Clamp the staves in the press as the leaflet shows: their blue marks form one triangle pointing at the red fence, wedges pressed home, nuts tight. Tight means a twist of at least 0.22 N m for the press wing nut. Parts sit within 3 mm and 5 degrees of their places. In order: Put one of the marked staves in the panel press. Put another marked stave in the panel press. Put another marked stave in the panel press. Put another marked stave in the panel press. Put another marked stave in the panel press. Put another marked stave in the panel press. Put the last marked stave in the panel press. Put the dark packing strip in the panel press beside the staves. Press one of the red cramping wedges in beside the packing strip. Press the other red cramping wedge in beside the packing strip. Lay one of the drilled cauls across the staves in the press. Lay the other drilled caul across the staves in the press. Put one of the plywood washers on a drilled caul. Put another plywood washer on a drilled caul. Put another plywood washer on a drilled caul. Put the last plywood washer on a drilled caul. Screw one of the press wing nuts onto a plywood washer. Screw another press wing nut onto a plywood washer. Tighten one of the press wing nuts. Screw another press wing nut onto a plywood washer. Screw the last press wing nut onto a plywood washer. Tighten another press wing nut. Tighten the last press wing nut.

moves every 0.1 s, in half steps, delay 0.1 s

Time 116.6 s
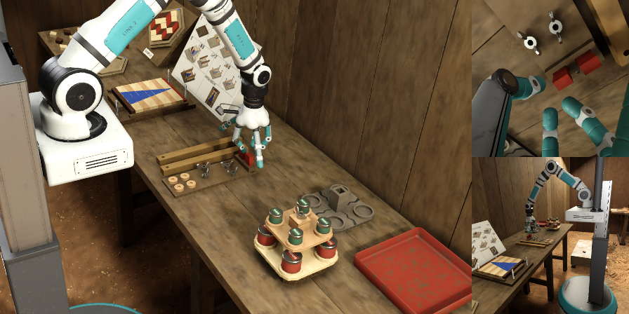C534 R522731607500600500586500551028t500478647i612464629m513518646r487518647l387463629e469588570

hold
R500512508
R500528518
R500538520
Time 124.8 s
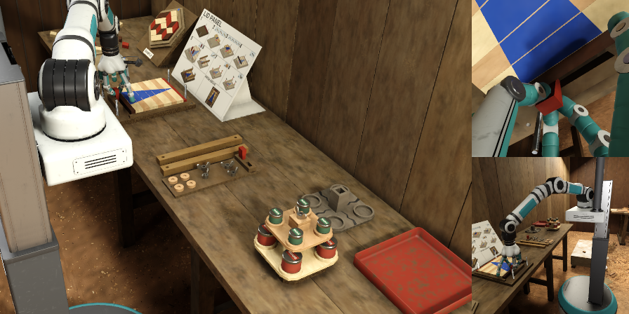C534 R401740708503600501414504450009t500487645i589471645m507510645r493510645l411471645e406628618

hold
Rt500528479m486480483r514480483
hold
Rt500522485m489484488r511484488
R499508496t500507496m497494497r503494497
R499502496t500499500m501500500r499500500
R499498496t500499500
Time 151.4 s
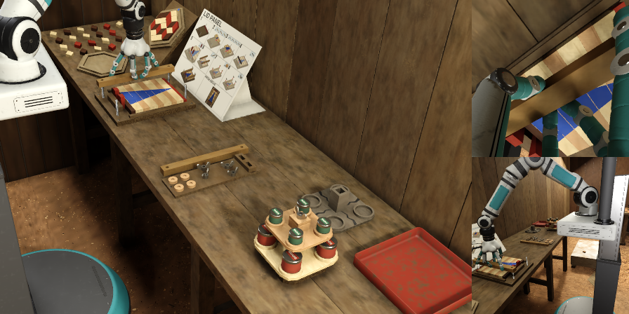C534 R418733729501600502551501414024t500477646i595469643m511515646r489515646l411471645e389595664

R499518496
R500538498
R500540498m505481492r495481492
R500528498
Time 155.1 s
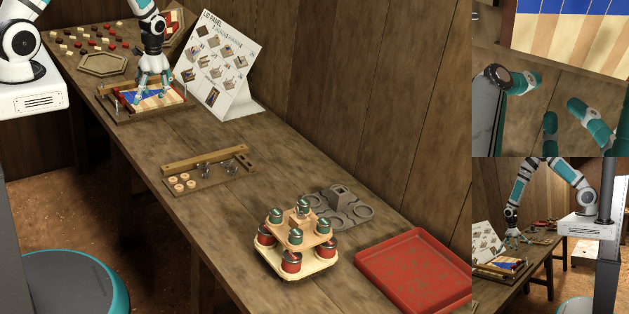C534 R441728684500600501600500495041t500471647i613464629m517523647r483523646l389464630e401581642

R541506417500424500500
R539506417500424500500
R539508419500424498500
R539508419498424498500
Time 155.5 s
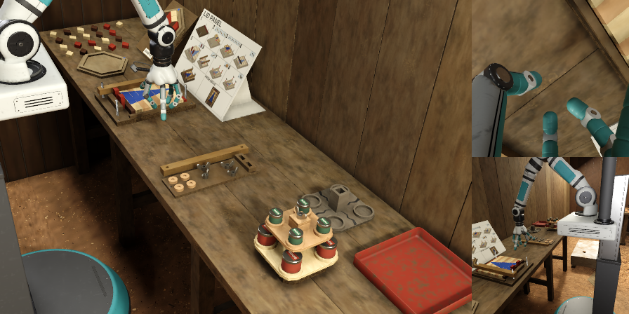C534 R451731664499600501584500555041t500471647i613464629m517523647r483523646l389464630e408581633

R541508417498424498500
R541508417500424498500
R541508417500426498500
R540506415500426498500
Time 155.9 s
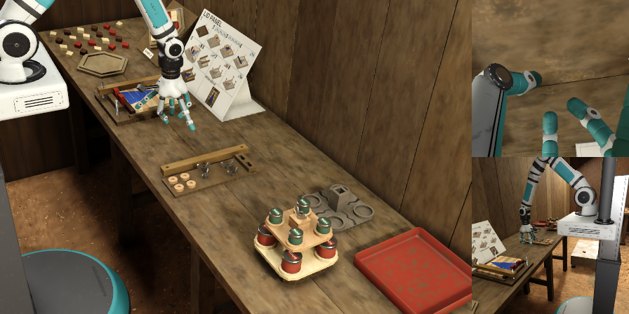C534 R459732649500600501548500588041t500471647i613464629m517523647r483523646l389464630e413581626

R542506414500428498500
R544508412500430498500
R543508410498432498500
R543508408498436498500
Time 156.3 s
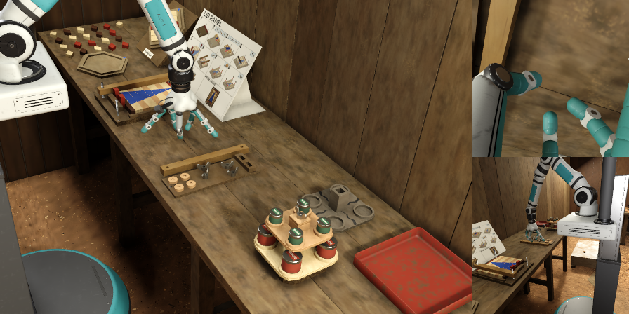C534 R469734630500600501497499600041t500471647i613464629m517523647r483523646l389464630e419583617

R545508408500442498500
R544508412500450500500
R535508428498464500500
R523504451498476498500
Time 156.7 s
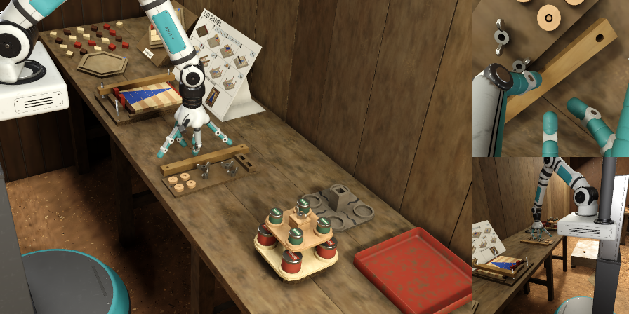C534 R478736612500600501458499591041t500471647i613464629m517523647r483523646l389464630e425586606

R510502476500488498500
R502498491
hold
hold
hold
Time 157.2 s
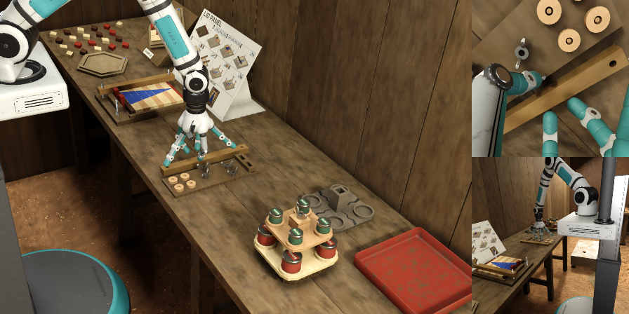C534 R480737607500600501451500587041t500471647i613464629m517523647r483523646l389464630e426588602

hold
R498498500
R498500502
hold
R498498500
hold
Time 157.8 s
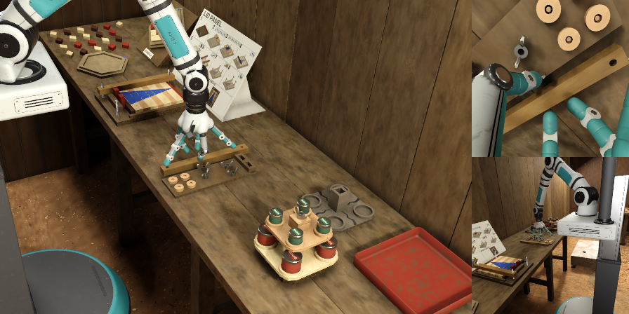C534 R480737607500600500451500587041t500471647i613464629m517523647r483523646l389464630e426588603

R498498498
R504504507
R514510522
R528518539
R537526552
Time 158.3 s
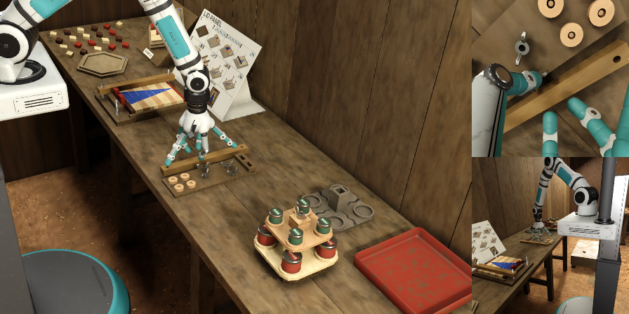C534 R482738609500600501451500587041t500471647i613464629m517523647r483523646l389464630e427589604

R537532554
R531538545
R520540531
R509534515
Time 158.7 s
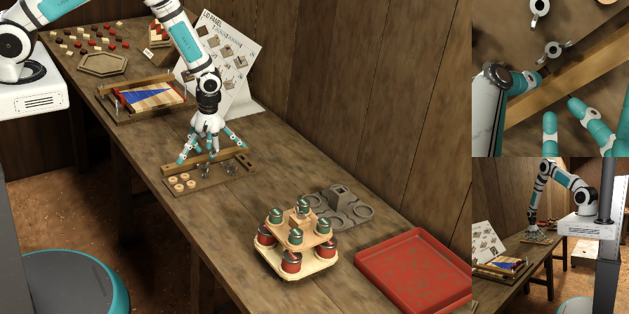C534 R490746621500600500451500587041t500471647i613464629m517523647r483523646l389464630e434600611

R501520504
hold
R498500498
hold
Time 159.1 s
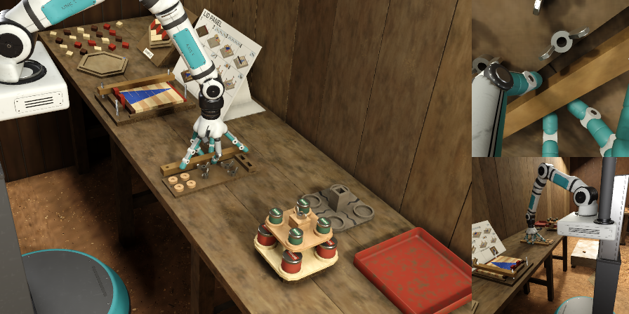C534 R491750622500600500451500587040t500472647i613464629m517523647r483523646l389464630e435602612

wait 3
R500500498
hold
hold
Rt500501500m499499500r501499500l499500499
Rt500504500m497496500r503497500
hold
Rt500504500m497496500r503496500
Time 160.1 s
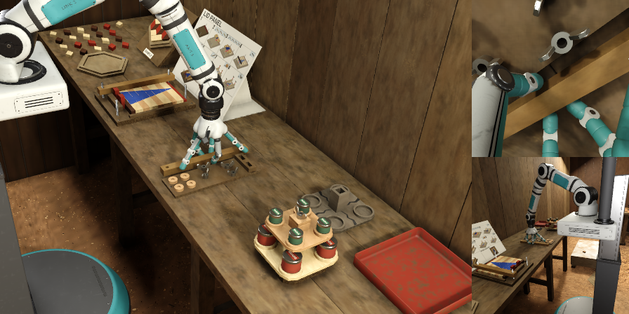C534 R491751622500600500451500587036t500475646i613464629m515521647r485521646l389464631e435603612

Rt500504500m497496500r502496500
Rt500504500m497496500r502496500
Rt500501500m499499500r500499500
Rt500511494i497500502m494491494r506492495l499500499
Rt500521487i494502505m489483488r511484489l502500501
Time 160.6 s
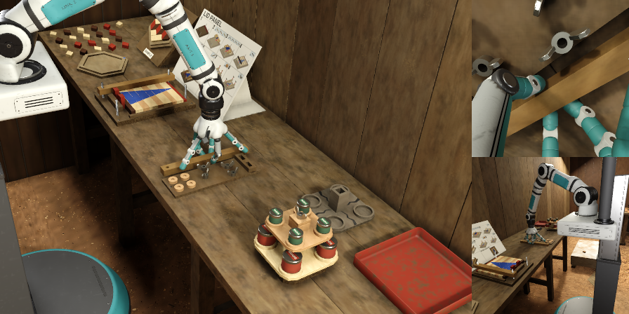C534 R491751622500600500451500587029t500477647i613464629m513518648r487519647l390464632e435603612

Rt500528481i494502505m485478483r515479484l505501504
R496496501i494502505m487479485r513480486l506502505
R485486517i494502505r511480487l505502504
R471476538i494502505m490479486r509480487l505502504
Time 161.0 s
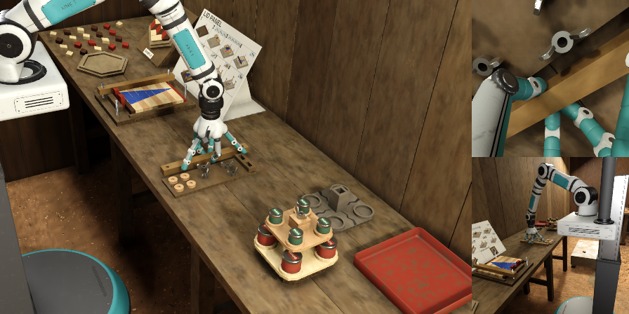C534 R491750623501600501451500587024t500479645i606466635m509517645r491517645l395466636e435602612

R454466568i494502504m490478486
R440462589500498500500i494502504l501500501
R431460603i493502504m491478486r508479487
R429462608i493502504
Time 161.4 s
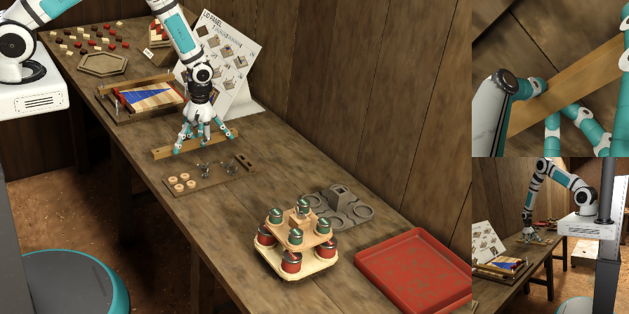C534 R478742641501600500450500587024t500479645i598468641m509517645r491517645l400467640e426593622

R427462608i493502504
R427464606i494502503m492477486r507479488
R427464606500498502500
R427464608
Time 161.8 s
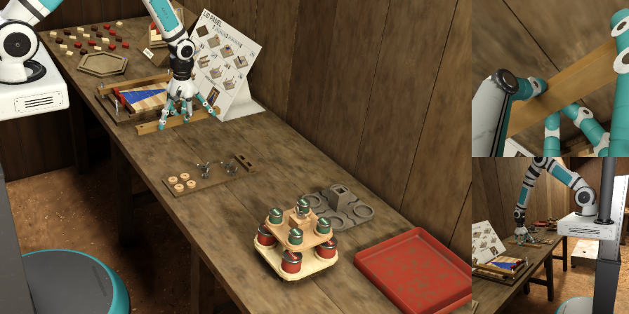C534 R465736662501600500450501587024t500479645i591470644m510517645r491517645l400467640e418588631

R427464608
R429466606m493477486r506478488l501500500
R433466603
R435468596r505478488l502501501
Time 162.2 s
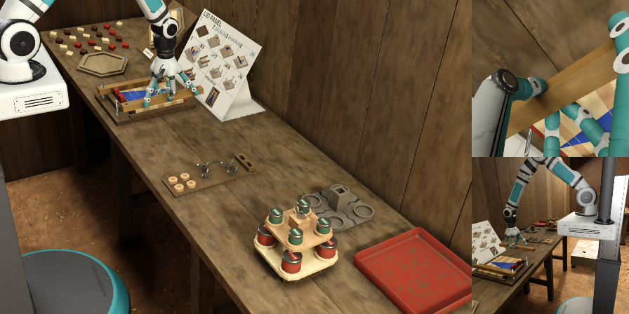C534 R449729686501600500450501586023t500479646i590471645m510517645r491517645l401468640e406585641

R450474575m494477487l504502503
R465480550t500527482l505502503
R482488522
R495494505r505478488l501500500
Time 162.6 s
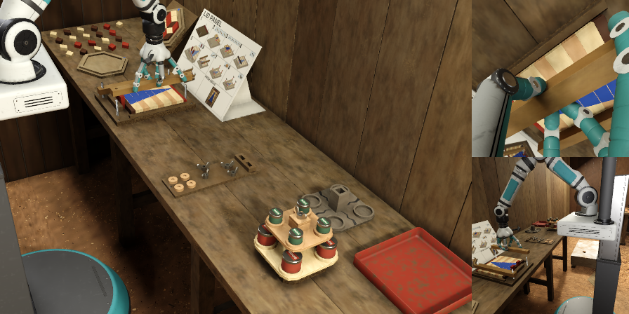C534 R439724701501600500450501586024t500479646i590471645m510517645r490517645l406470643e398584648

Rm495476487r504478488l502500501
R502498498
hold
hold
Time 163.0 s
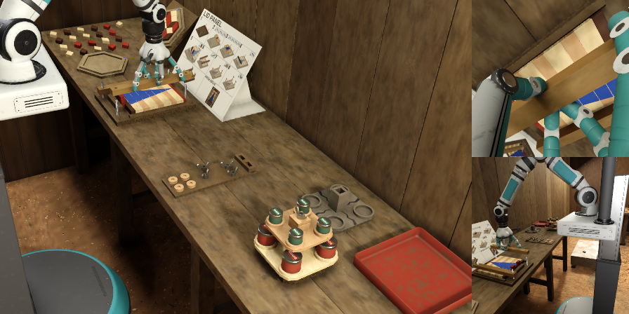C534 R439724701500600500450500586024t500479646i590471645m510516645r490516645l407470644e398584648

R500516498498500498500
R498532498496500499500m496476487r503478489
R498532498
R500522498
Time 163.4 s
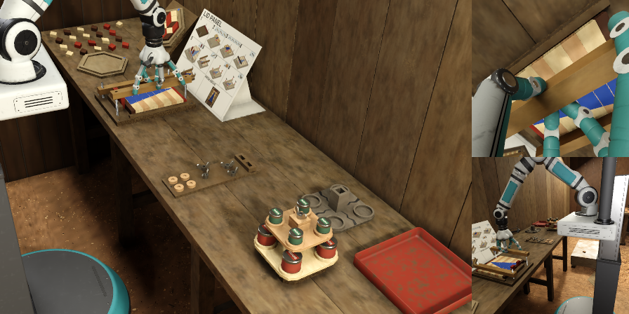C534 R439730701501600498450502586024t500479646i590471645m510516645r490516645l408470644e400587651

R500516498500502498500
R500514498t500528481m497476487r502478488
R498508498
hold
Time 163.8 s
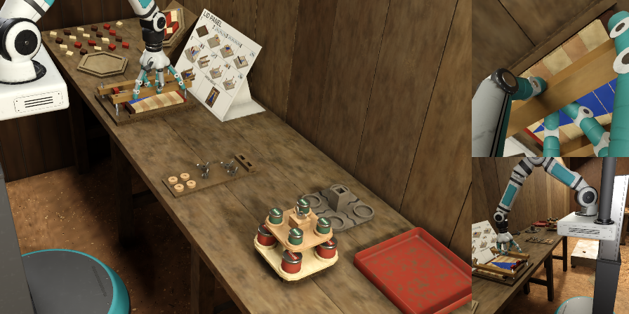C534 R439733701502600498450503587023t500479646i590471645m510516645r490516645l408470644e401589652

Rr501478489
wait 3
R500518498m498476488r500478490
R500538498
R500542498
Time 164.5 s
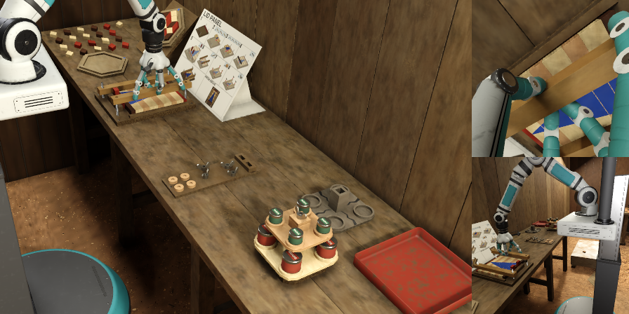C534 R439736701502600498450503587024t500479646i590471645m511516646r490516645l408470644e402592654

R500530498
R499514496m499476488r499478489
hold
hold
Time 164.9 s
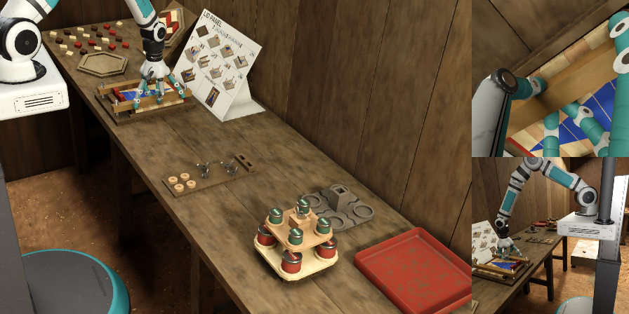C534 R439741701501600498450503587024t500479646i590471645m511516646r490516645l408470644e403595656

hold
R498500498t500515492m497489495r501489496
Rt500501500m499500500r500500501
Rt500499500m501500500r500501500
R500500498m501501500r499501500
Rt500500499m502500500
Rt500500499m502501500r498501500
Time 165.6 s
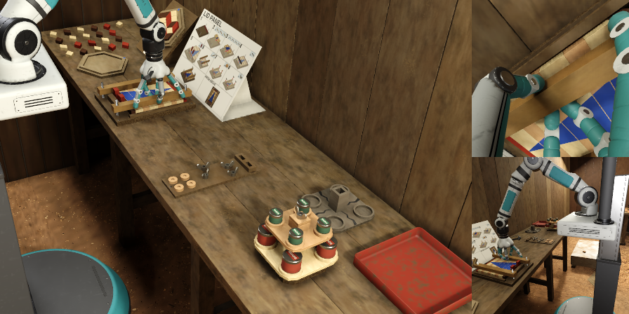C534 R439742701502600498450503587027t500476647i590471645m511517646r490517646l408470644e403595656

Rt500498500m503502500r497502500
Rt500498500
hold
Ri509497495m502502500r498502500l492498495
Ri515495491m502502500l488496492
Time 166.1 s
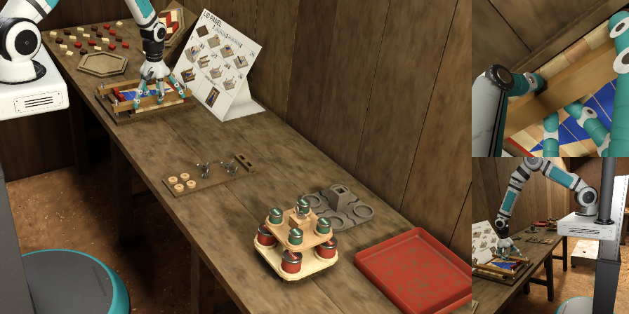C534 R439742701502600498450503587033t500474646i590471645m514519646r487520646l408470644e403595656

Ri516495490r498502501l484495489
Ri514496490l488496491
Ri509497493m501501501l491497493
Ri506498495
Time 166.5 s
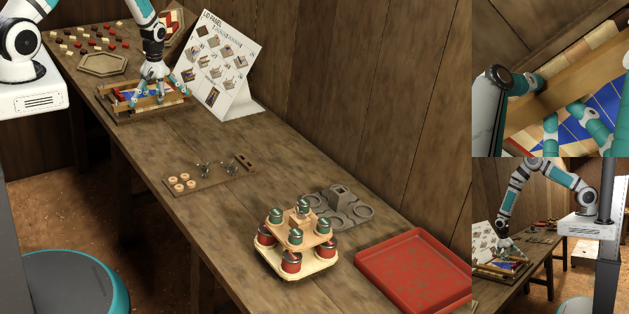C534 R439742701502600498450503587036t500473646i608465634m515521646r485521646l391465633e403595656

R499484494i503499497r499500500l496499496
R500462490
R506450468500508500500l496499497
R512454435500524500500l498499498
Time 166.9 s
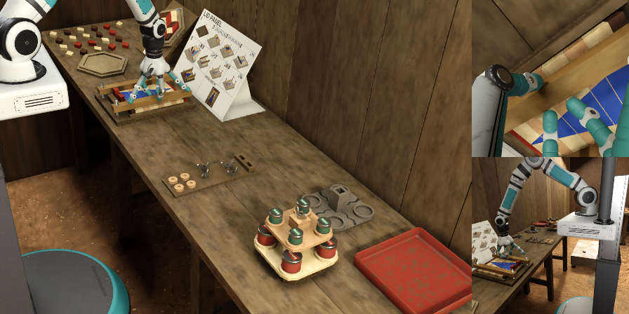C534 R439737700502600498451503587038t500473646i612464630m516522647r484521646l390464632e402592654

R518468413500542500500l497499497
R518486405500558502500
R518498407500570502500
R517502411500576500500
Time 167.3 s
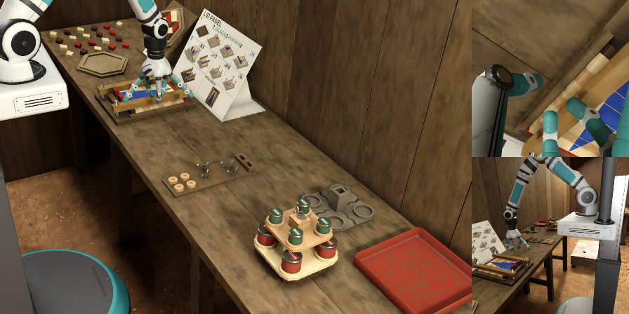C534 R443732682500600498484502599038t500473646i612464630m516522647r484521646l387463629e403584644

R516502415500580500500
R516502417500582500500
R517502419500582500500
R515502422500584500500
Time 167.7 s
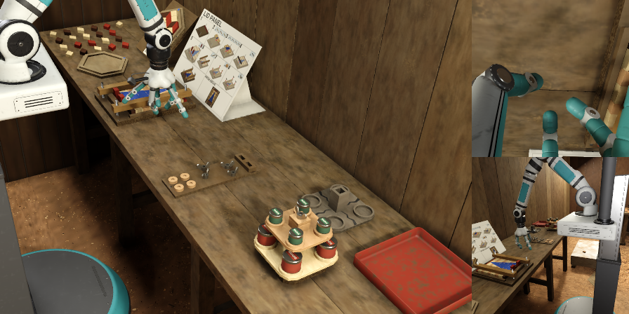C534 R447732664499600499543502590038t500473646i612464629m516522647r484521646l387463629e407581635

R514502424500586500500
R514502426500586498500
R514502426500586498500
R514502426500586500500
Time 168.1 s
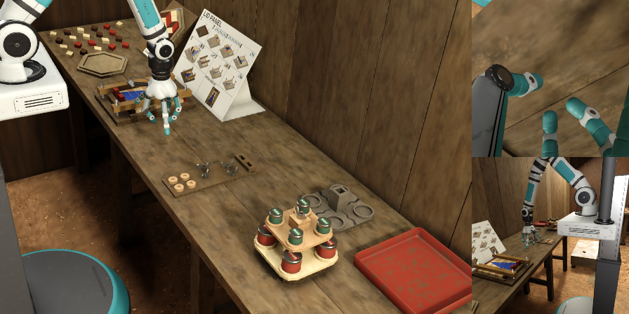C534 R450733648499600500588501547038t500473646i612464629m516522647r484521646l387463629e411580627

R514502426500586500500
R514502428500586500500
R514502428500586498500
R512502426500586498500
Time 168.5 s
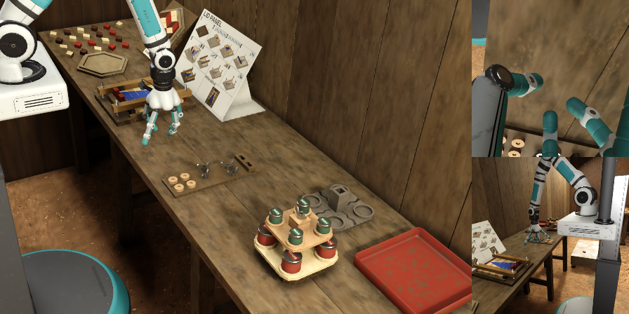C534 R454734633499600501599501484038t500473646i612464629m516522647r484521646l387463629e414579618

R512500424500584500500
R516500424500584500500
R516502424498584500500
R515504422498582500500
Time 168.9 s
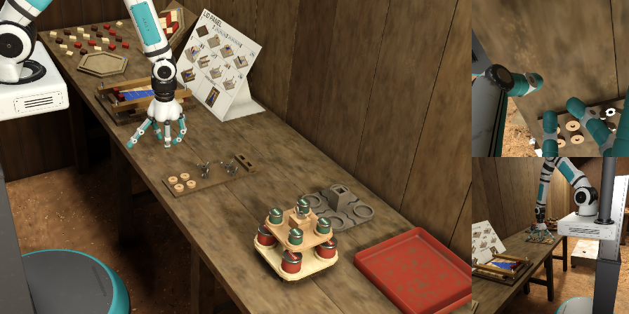C534 R457735616500600502570501428038t500473646i612464629m516522647r484521646l387463629e416579609

R517502419498580500500
R516502415498580500500
R516502413500574500500
R516502413500566498500
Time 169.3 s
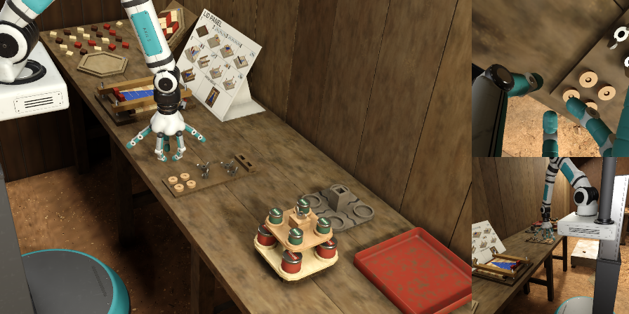C534 R460735599500600501517501401038t500473646i612464629m516522647r484521646l387463629e418580599

R515502422498554498500
R510502439498538500500
R505500462498522500500
R501498485
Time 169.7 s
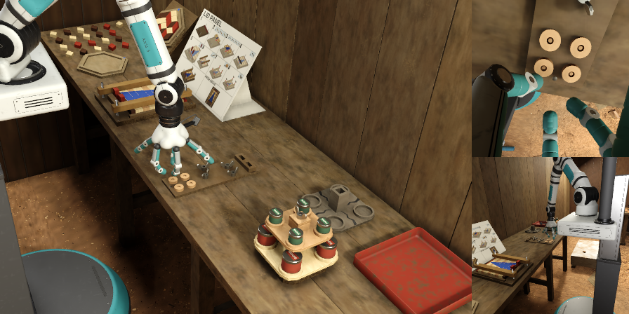C534 R464736584500600501481501402038t500473646i612464629m516522647r484521646l387463629e420581590

hold
hold
hold
hold
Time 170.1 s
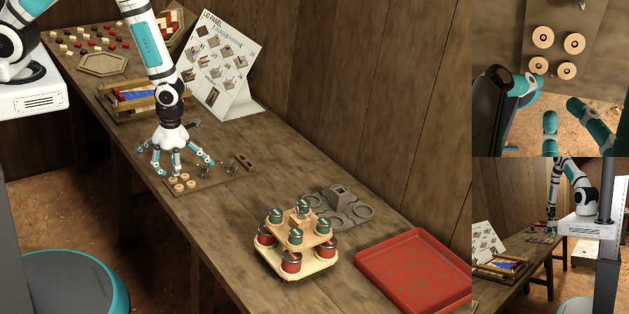C534 R464736583500600500479500402038t500473646i612464629m516522647r484521646l387463629e420582589

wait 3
R511516494
R524534487
R526548485
R520550488
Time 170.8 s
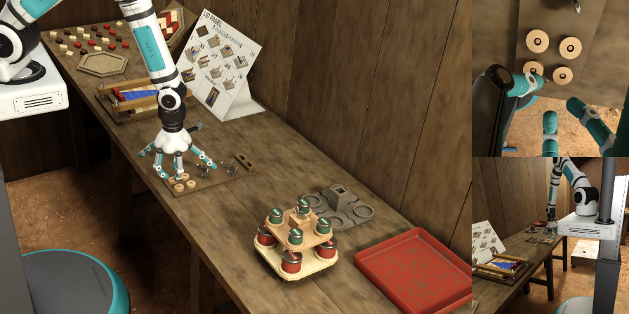C534 R467740582500600500479500402038t500473646i612464629m516522647r484521646l387463629e423585588

R511542492
R504530497
R500514498
R498502500
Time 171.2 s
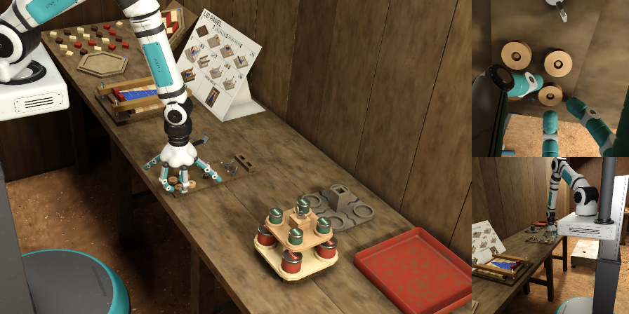C534 R470749580500600500479500402038t500473646i612464629m516522647r484521646l387463629e430593586

hold
hold
Rt500501500m499498500r501499500
Rt500504500m497496500r503497500
hold
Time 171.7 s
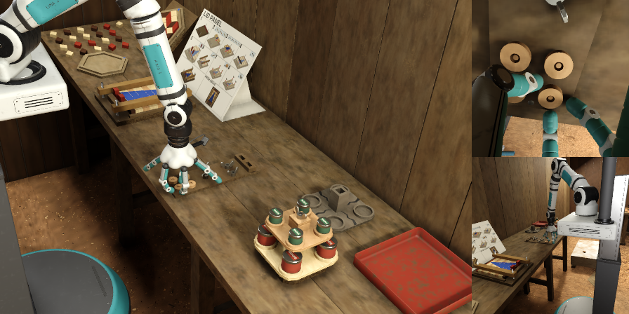C534 R470750580500600500479500402036t500474646i612464629m515521647r484521646l387463629e430593586

Rt500504500m497496500r503496500
Rt500504501m497496500r503496500
Rt500504501m497496500r503496500
Rt500505500m497495500r503496500
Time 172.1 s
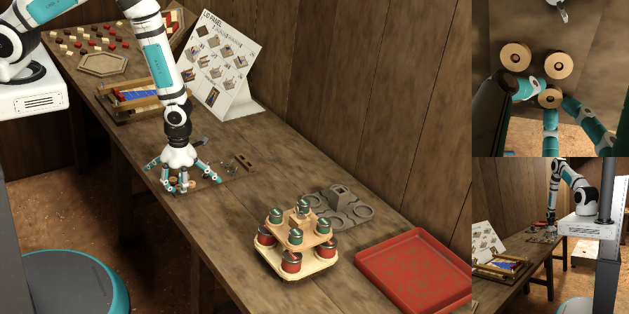C534 R470749580500600500479500402026t500479647i612464629m512517647r488517647l387463629e430593586

Rt500502499m499498499r500499499
Rt500505497i499500501m497496497r502497498l502501502
Rt500508495i495501504m495494495r504494496l506502505
R498496500t500510495i494502505m495493495r505493496
R497476505i494502505l506502505
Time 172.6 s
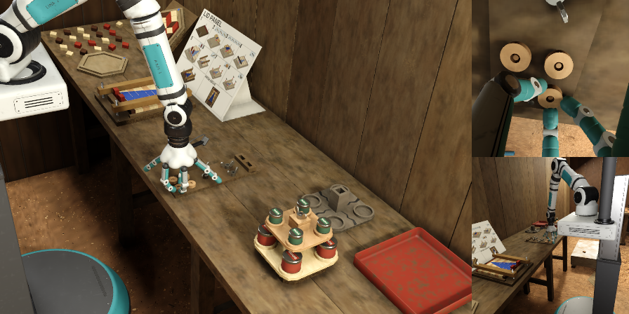C534 R470750580500600500479500402023t500480647i611464631m511516647r489516647l389464631e430593586

R495452517i494502505l506502505
R491434547500490500500i494502505m496493497l506502505
R489428578500480500500i494502504l506502504
R483440601500472500500i494502504l506502504
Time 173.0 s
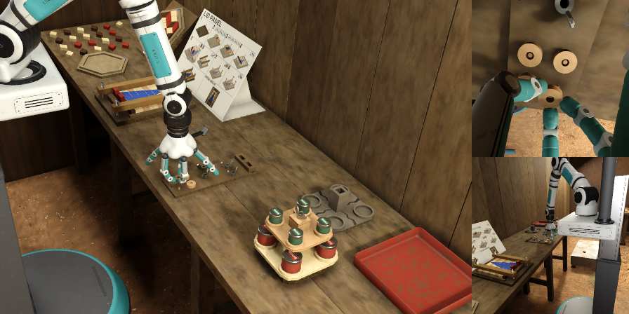C534 R469741585500600500482500402023t500481646i604466637m511516646r489516646l396466637e425586590

R482456614500464500500t500508496i494502504l506502504
R482470618500458500500i493502504l507502504
R484478617502456500500i493502504l507502504
R482486616502454502500
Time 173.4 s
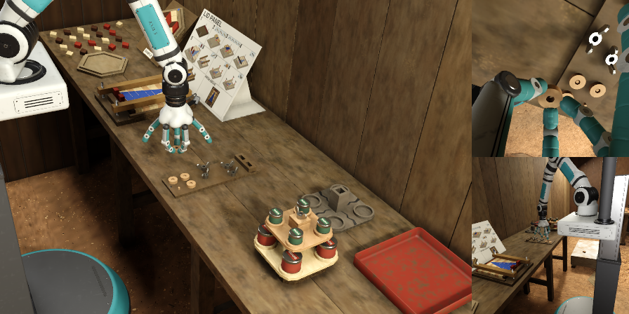C534 R466731608501600499508499400023t500481646i596469641m511516647r489516646l403469642e417579604

R482490616502452502500i495502502l504501502
R482492614502448500500
R484494613502446500500
R484494613500446500500m496492496l502501501
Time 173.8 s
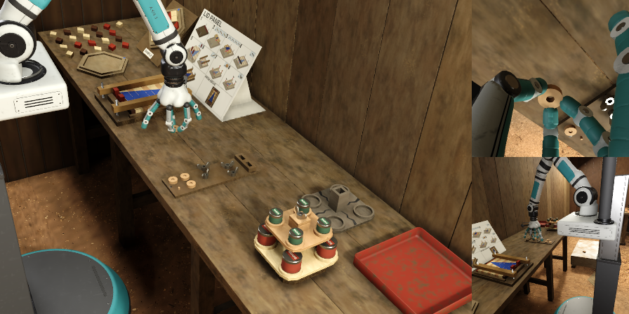C534 R462729634501600500542500409023t500481646i590471645m511516647r489516646l409470644e413578616

R483494611500446500500
R485494611502446500500
R485494609502444502500
R485494609502444502500
